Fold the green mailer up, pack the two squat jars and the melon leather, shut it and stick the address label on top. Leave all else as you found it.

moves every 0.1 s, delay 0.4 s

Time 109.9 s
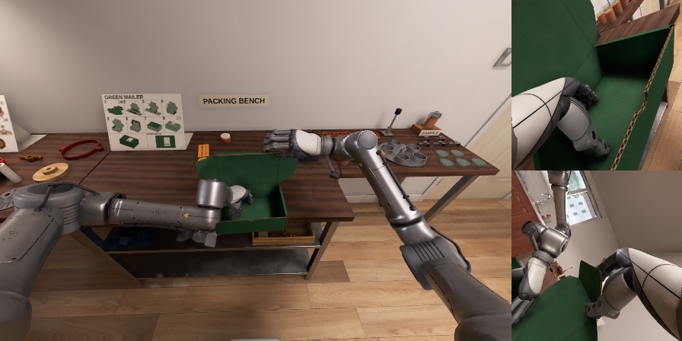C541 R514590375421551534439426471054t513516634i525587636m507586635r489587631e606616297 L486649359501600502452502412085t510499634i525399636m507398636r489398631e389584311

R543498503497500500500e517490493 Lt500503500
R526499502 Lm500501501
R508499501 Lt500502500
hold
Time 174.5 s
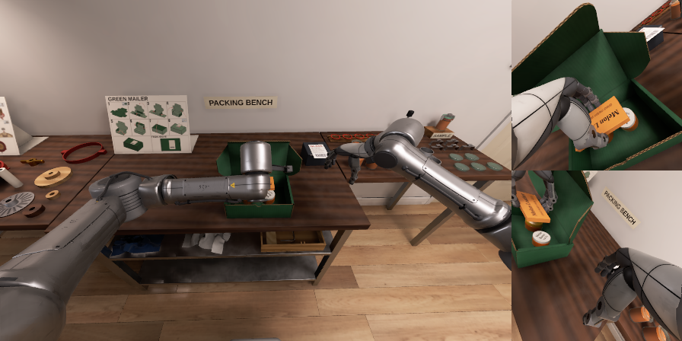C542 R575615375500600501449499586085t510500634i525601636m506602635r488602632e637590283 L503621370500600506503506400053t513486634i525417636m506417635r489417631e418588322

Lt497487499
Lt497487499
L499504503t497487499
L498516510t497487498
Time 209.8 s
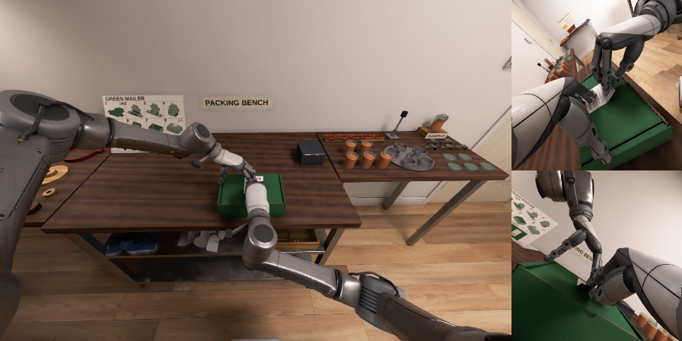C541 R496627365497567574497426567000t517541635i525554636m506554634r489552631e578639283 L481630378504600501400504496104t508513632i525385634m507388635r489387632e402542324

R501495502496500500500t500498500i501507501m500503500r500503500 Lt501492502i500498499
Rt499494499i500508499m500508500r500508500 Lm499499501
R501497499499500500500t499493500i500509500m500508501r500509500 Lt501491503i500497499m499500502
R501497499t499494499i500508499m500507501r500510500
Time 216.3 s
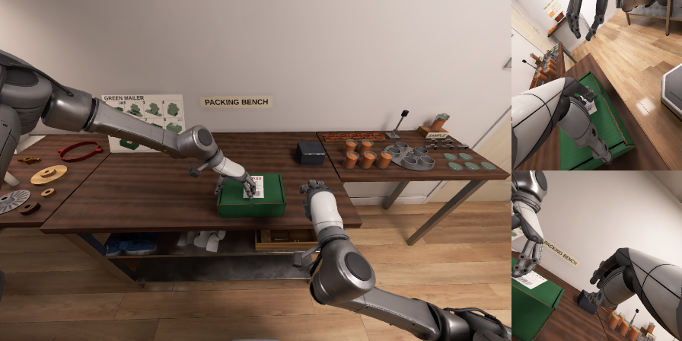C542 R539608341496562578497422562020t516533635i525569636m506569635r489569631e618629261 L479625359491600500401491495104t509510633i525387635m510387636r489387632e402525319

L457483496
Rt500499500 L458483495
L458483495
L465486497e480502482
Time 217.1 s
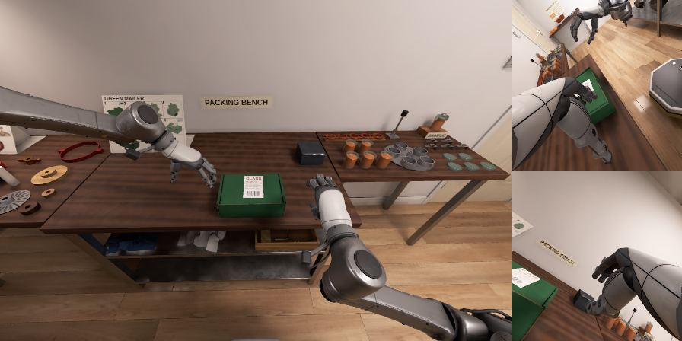C542 R542607342497561579497421561048t513518634i525583636m506583635r489583631e623625260 L446609356490600500401490496104t509510633i525387635m507387635r489387632e379517300

hold
R500499498
R500499497
hold
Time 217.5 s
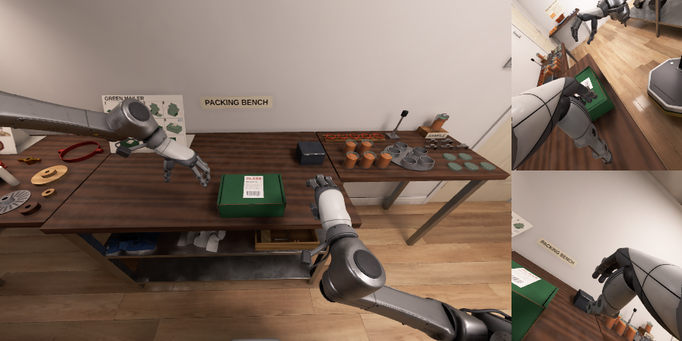C542 R542607342497561579497421561048t513518634i525583636m506583635r489583631e623625260 L443608356490599500401490496104t509510633i525387635m507387635r489387632e376517298

L500499499
hold
hold
Rt500499500i500501500m500501500r500501500
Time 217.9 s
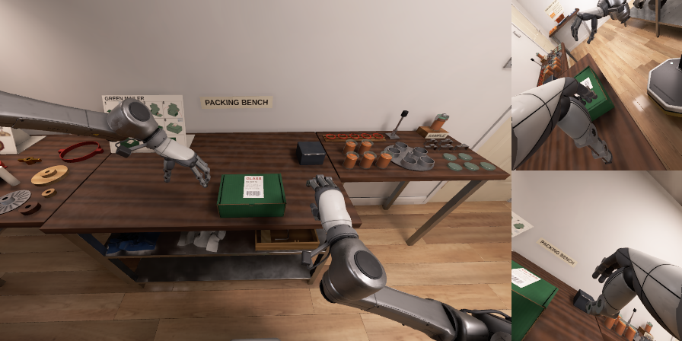C542 R542607341497561579497421561048t513518634i525583636m506583635r489583631e623625260 L443608356490599500401490496104t509510633i525387635m507387635r489387632e376517298

Rt499496500i500504500m500505500r500505500
Rt499492500i500508500m500508500r500508500
Rt498490500i500510500m500510500r500510500
Rt498489500i500511500m500511500r500511500
Rt498489500i500511500m500511500r500511500
Rt498489500i500511500m500511500r500511500
Rt498489500i500511500m500511500r500511500
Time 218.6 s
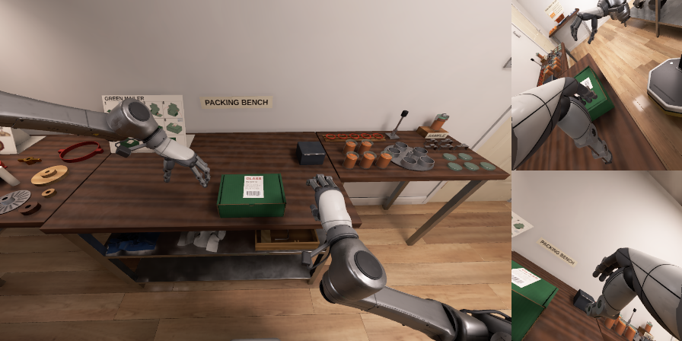C542 R542607341497561579497421561059t512513634i525588636m506589635r489589631e623625259 L443608356490599500401490496104t509510633i525387635m507387635r489387632e376517298

Rt498489499m500511500r500511500
Ri500507499m500509500r500508500
hold
Ri500503499
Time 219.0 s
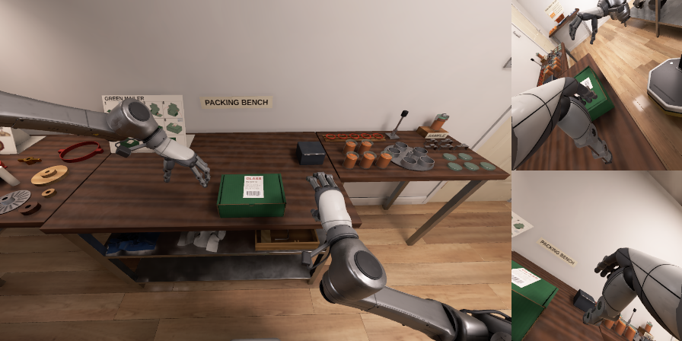C542 R542607341497561579497421561087t510499634i525603636m506602636r489603631e623625259 L443608356490599500401490496104t509510633i525387635m507387635r489387632e376517298

hold
hold
hold
hold
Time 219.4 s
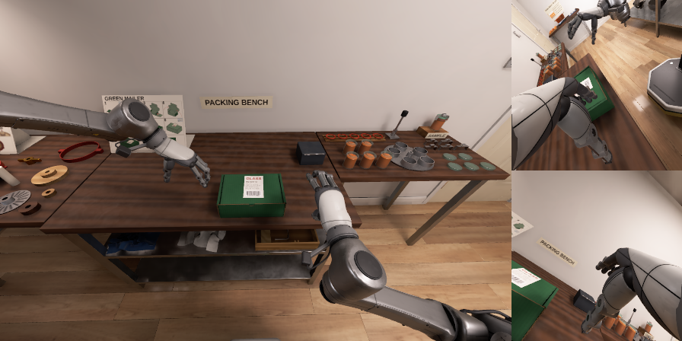C542 R542607341497561579497421561104t509490633i525611635m506613636r489613631e623625259 L443608356490599500401490496104t509510633i525387635m507387635r489387632e376517298

hold
hold
hold
hold
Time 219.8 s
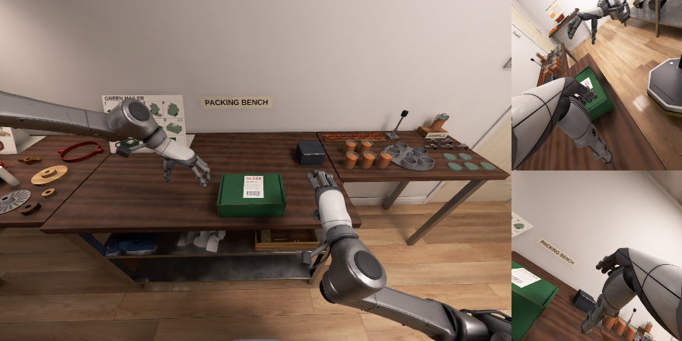C542 R542607341497561579497421561104t509490633i525612635m506613636r489613631e623625259 L443608356490599500401490496104t509510633i525387635m507387635r489387632e376517298

hold
hold
hold
hold
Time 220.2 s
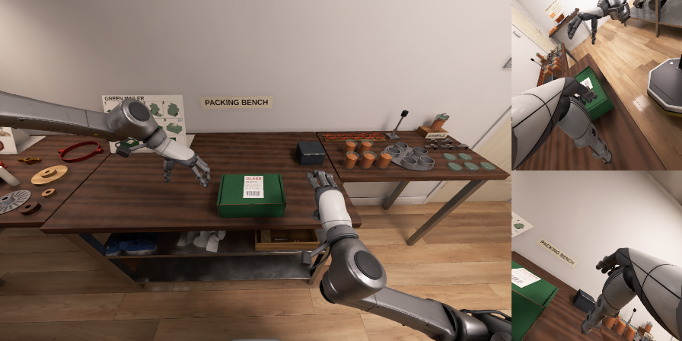C542 R542607341497561579497421561104t509490633i525612635m506613636r489613631e623625259 L443608356490599500401490496104t509510633i525387635m507387635r489387632e376517298

done
